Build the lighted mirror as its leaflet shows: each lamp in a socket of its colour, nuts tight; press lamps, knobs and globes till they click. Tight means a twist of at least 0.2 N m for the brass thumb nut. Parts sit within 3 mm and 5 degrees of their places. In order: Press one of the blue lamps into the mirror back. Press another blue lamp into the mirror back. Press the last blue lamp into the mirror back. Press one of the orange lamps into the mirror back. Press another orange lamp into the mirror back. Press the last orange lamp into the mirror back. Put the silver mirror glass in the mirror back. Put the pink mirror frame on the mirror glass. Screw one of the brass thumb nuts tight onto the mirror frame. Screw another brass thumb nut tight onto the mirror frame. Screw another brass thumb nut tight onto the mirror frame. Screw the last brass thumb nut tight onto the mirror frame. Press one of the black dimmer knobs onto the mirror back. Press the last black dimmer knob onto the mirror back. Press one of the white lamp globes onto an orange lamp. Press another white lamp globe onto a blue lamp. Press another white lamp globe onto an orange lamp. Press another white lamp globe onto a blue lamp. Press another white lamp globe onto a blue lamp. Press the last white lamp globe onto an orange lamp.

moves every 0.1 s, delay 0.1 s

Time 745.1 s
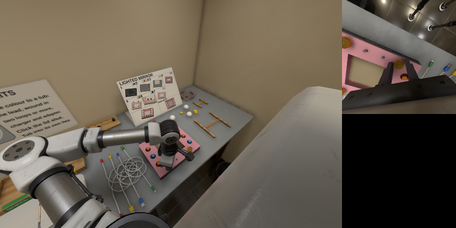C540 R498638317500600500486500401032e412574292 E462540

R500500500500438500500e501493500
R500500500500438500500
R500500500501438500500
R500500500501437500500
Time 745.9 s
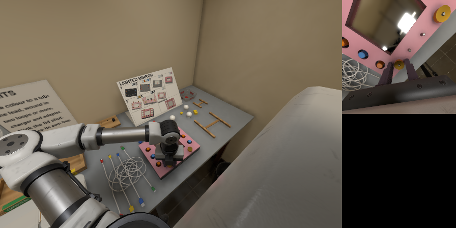C540 R498638317500600500600500507032e412567291 E462540

R500500500500438500500
R500500500501438500500
R500500500501441500485e502491499
R500500500500458499500
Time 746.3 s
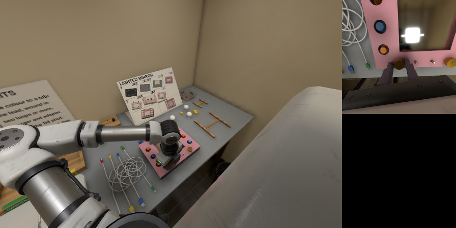C540 R498638317499600500558500582032e414562291 E462540

R500500500500478499500
R500499500500492500500
hold
hold
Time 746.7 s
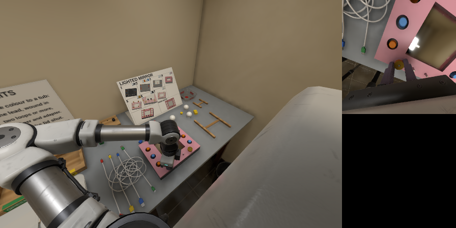C540 R498638317500600500521500598025e414560290 E462540

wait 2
R500500500500500500490
R500500500500503500500
R500500500500519500500
R500500500500538500500
R500500500500553501500
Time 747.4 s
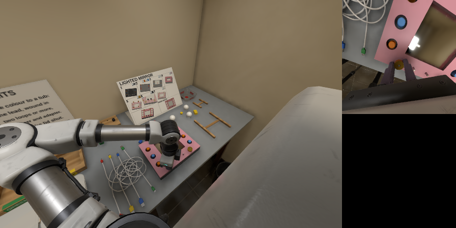C540 R498638317500600500530500595025e414561291 E462540

R500500499500559501500
R500500499500562501500e498512502
R500500499499562500500
R500500499499563500500
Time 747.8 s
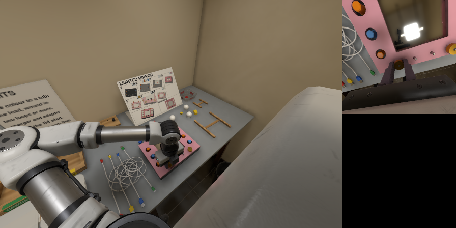C540 R498638317500600501590500544025e413565291 E462540

R500500499499563501500
R499500499500563501500e499511501
R499500499500562501500
R499500499499562501500
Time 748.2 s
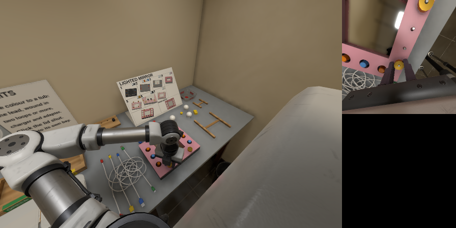C540 R498638317500600500591500458025e412569291 E462540

R499500499499562501500
R499500499500563501500
R499500499500563501500e499511501
R499500499500563501500
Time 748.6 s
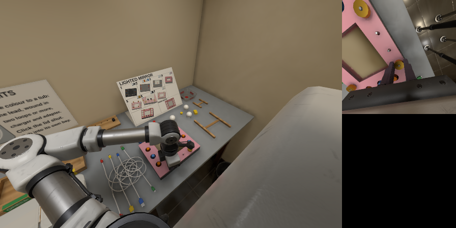C540 R498638317500600500524500403025e412572292 E462540

R499500500499562501500
R499500500499562501500
R499500500500563501500
R499500500500563500500
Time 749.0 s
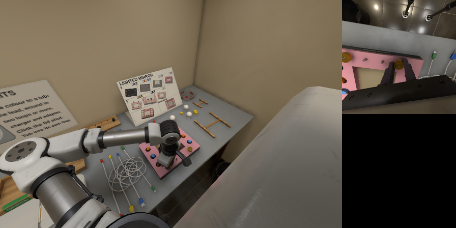C540 R498638317500600500440500420025e411576292 E462540

R499500499500563500500e499510499
R499500499500562501500
R499500500500562501500
R499500500500563501500
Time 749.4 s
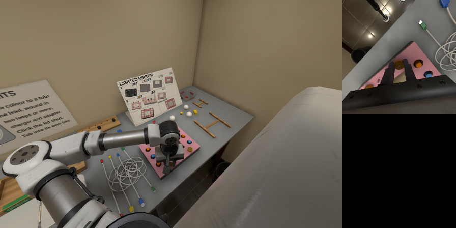C540 R498638317500600500400500497025e411579292 E462540

R499500500500561501500e501506501
R499500499500550501500
R499500499500536501515
R500500500500516501507
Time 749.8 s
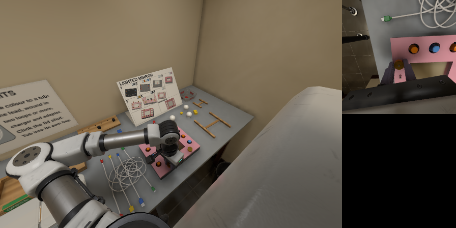C540 R498638317500600500430500571025e411581292 E462540

R500500500500496501500
R500500500500471500500
R500500500500452500500
R500500500500441499500
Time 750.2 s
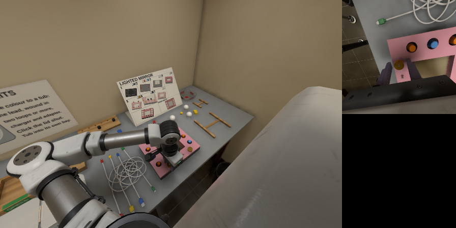C540 R498638317499600500429500570034e411581292 E462540

R500500500500439499500e501497499
R500500500500439500500
R500500500500439500500
R500500500500439500500
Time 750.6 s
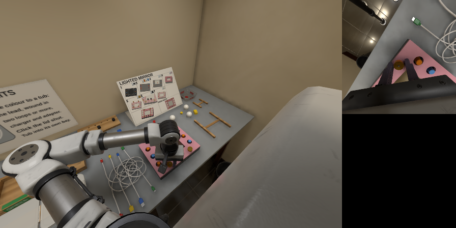C540 R498637317500600500400500493032e411578292 E462540

R500500500500439499500e500497499
R500500500500439499500
R500500500500439500500
R500500500500439500500
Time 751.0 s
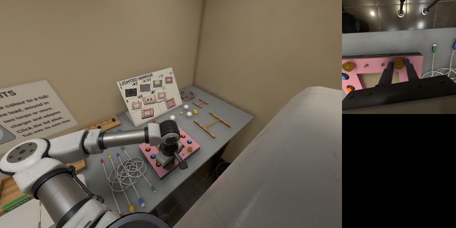C540 R498638317500600500441500419032e411577292 E462540

R500499500501439500500
R500500500501439500500
R500500500500439500500
R500500500500439499500
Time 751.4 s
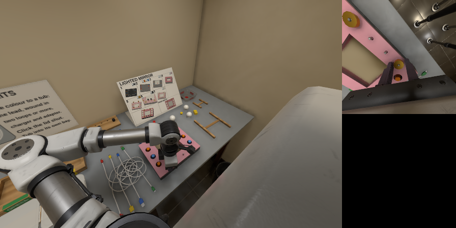C540 R498638317499600500524500403032e412573292 E462540

R500500500500440499500e500496498
R500500500500440500500
R500500500500439500500
R500500500501439500500
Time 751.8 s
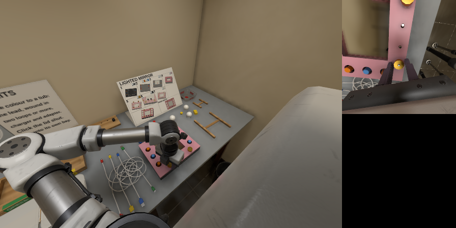C540 R498638317500600500590500455032e412570292 E462540

R500500500501439500500
R500500500500439500500e501494500
R500500500500439499500
R500500500500439499500
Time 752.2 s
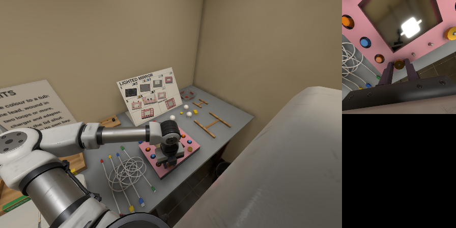C540 R498638317499600500592501540032e413566292 E462540

R500499500500442500485
R500500500500459500500
R500500500500479500500
R500500500500492500500
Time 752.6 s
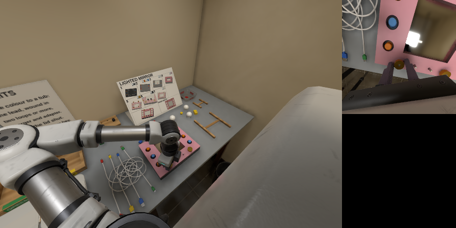C540 R498638317500600500538500592025e413562291 E462540

hold
hold
hold
R500500500500501500490
hold
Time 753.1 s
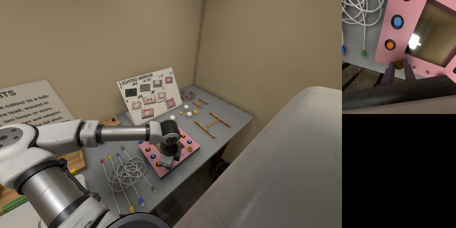C540 R498638317500600500532500595023e414562291 E462540

hold
R500500500500516500500
R500500500500534500500
R500500500500549500500
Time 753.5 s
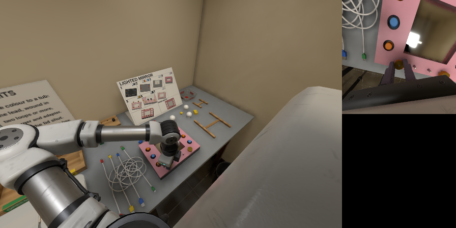C540 R498638317500600500546500589023e413562291 E462540

R500500500500556501500e498511502
R500500499500559501500
R500500499500560501500
R500500499500560500500
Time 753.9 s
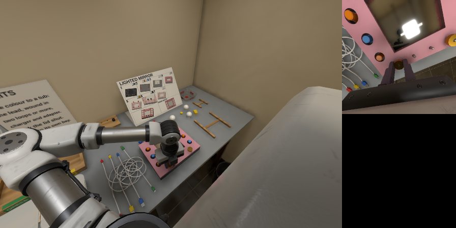C540 R498638317500600500595500530023e413566291 E462540

R500500499499560501500
R499500499499561501500e499511502
R499500499499561501500
R499500499500560501500
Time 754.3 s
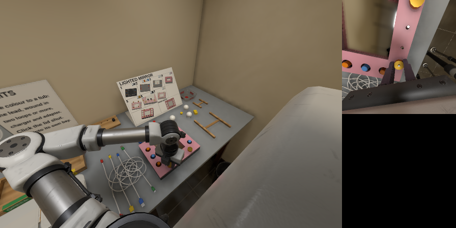C540 R498638317500600500585500447023e412570292 E462540

R499500499500560501500
R499500499500560501500
R499500499500560501500e500509501
R499500500500560501500
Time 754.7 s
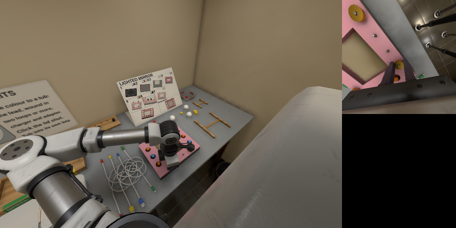C540 R498638317500600500515500401023e411573292 E462540

R499500500500561501500
R499500500500561501500
R499500500500559501500
R499500500500553501500e501507502
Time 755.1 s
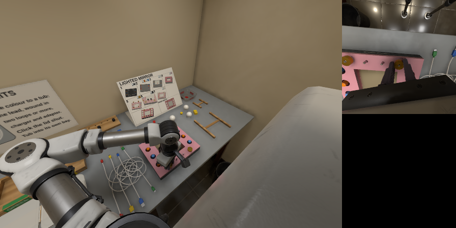C540 R498638317501600500435500424023e411576292 E462540

R499500500500545501500
R499500500500537501500
R499501500500530501500
R500500500500496500500
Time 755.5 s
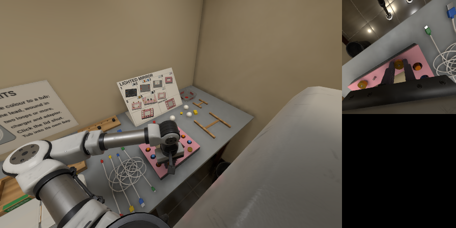C540 R498639317500600500403500474023e411579292 E462540

hold
hold
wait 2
R500500500500499500515
R500500500500499500511
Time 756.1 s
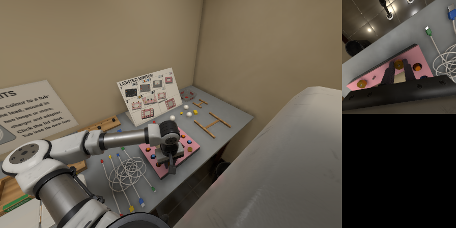C540 R498638317500600500406500466023e411579292 E462540

hold
hold
hold
hold
hold
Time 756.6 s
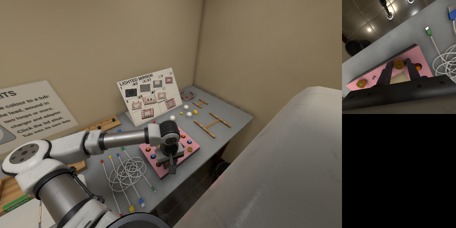C540 R498639317500600500406500466038e411578292 E462540

hold
hold
hold
R500499500
R500494500
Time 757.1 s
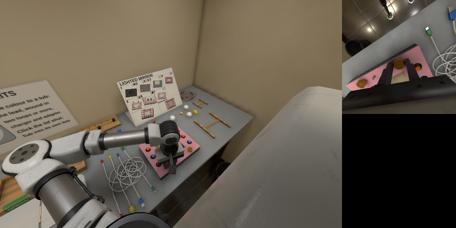C540 R498638317500600500406500466034e411578292 E462540

R498487501500500500493
R491484507
R482485515500498500500
R470491525500497500500
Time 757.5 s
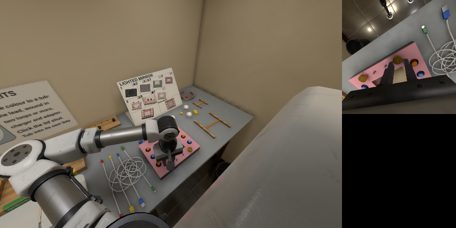C540 R496633319500600500406500465027e410576291 E462540

R459497534500496500500
R453500539500496500500
R451501540500495500500
R450501541500495501500e495507489
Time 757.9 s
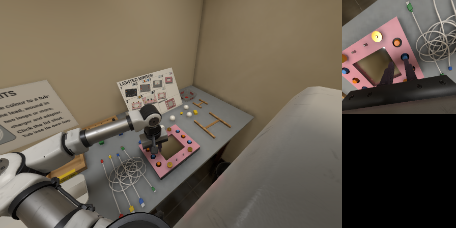C540 R479632333501600500408501460027e406577282 E462540

R450500541500495501500e498505495
R451500541500495501500
R451500541501495501500
R451501541501496501500
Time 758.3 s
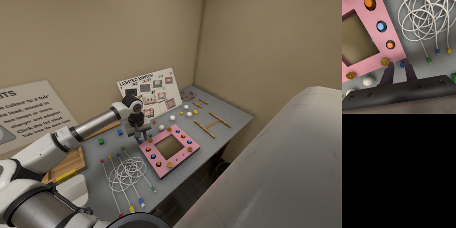C540 R459632350501600499411500454027e404579278 E462540

R450501541501496501500
R451500541501495501500
R451500542501495500500
R451500542500495500500
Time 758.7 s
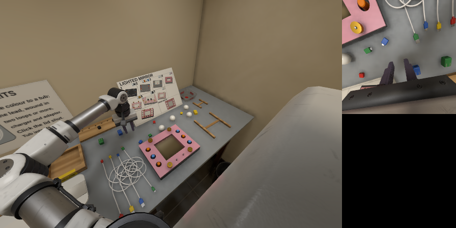C540 R439632367500600500415500448027e406578282 E462540

R451501542500495501500
R452501541501496501500
R452500541501496501500
R455500539501496501500
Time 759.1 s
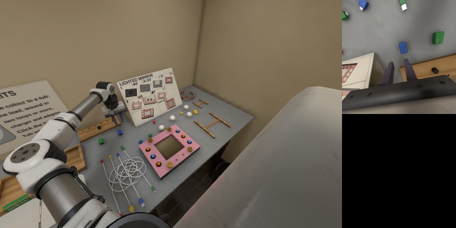C540 R418632384501600499418501443027e411578293 E462540

R459500537501496501500
R469504528500497501500
R480508519500498502500
R490510510
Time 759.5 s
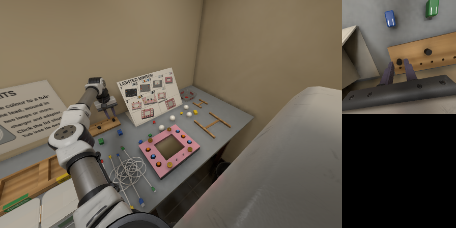C540 R403633397501600499421500438027e424579309 E462540

R496510505501499501500
R500507502
hold
hold
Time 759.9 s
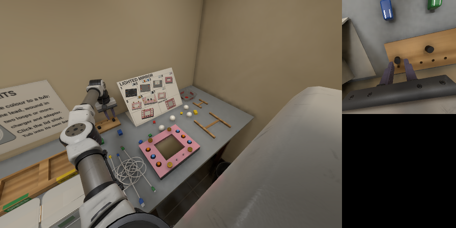C540 R401637399500600500422500438027e428581313 E462540

hold
R501506502500501500500
R502512503
R502517502
R500516501500500501482
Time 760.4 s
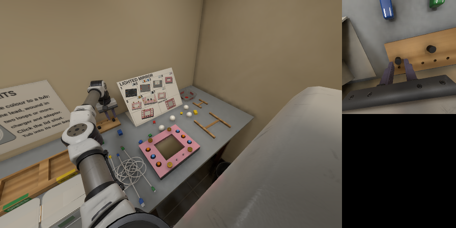C540 R402639400500600500421500438027e429582313 E462540

R500510500
R500504500
hold
hold
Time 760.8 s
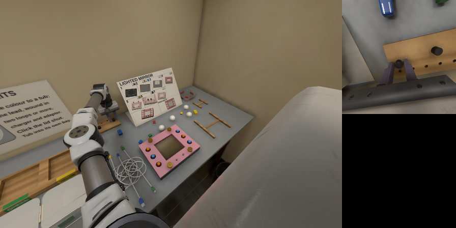C540 R402643400499600500421499438027e428584313 E462540

hold
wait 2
R500494500
R500486500
R501475499
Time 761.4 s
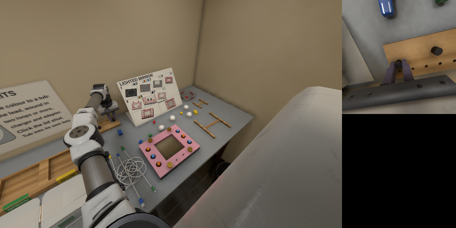C540 R402643400499600500421499438018e428584313 E462540

R504470497
R514474491
R526484483
R537493473
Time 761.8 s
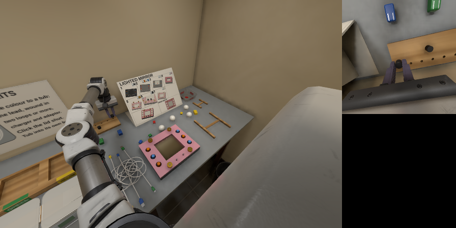C540 R404632398499600500421499438018e425578310 E462540

R546497467
R550499464e475504465
R552500464e481505471
R552501464e486502477
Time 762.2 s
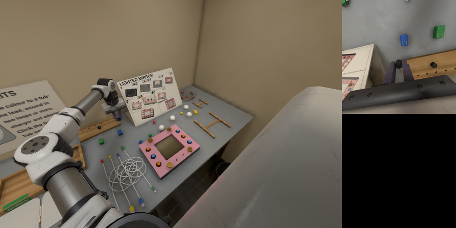C540 R422630386498600500421499438018e413577296 E462540

R552501463
R551500463
R551500463
R552500464
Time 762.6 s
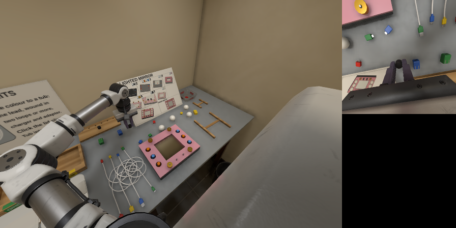C540 R442630370498600500421499438018e408577287 E462540

R552500464
R552500464500500498500
R552500464
R552500464
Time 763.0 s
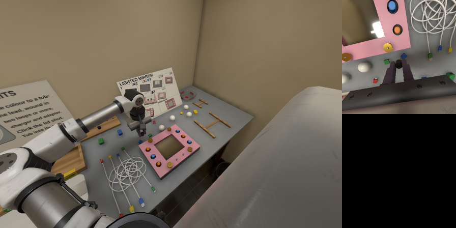C540 R463630355499600500421499438018e407576285 E462540

R552500464e508498514
R553500463e510498518
R552500464e514498523
R550500465e517497526
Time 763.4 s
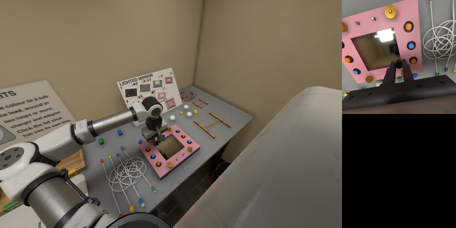C540 R484630340499600500421500438018e410575289 E462540

R547500467
R538501473
R527502481
R514505491
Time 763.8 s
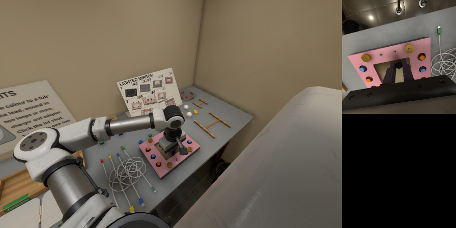C540 R503630327499600500421500438018e417573300 E462540

R505507497
hold
hold
R500500500
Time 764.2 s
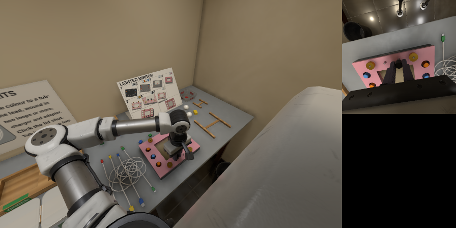C540 R506632324500600500421500438018e419574302 E462540

hold
R500501500
R500504500
R500508501
R500511501
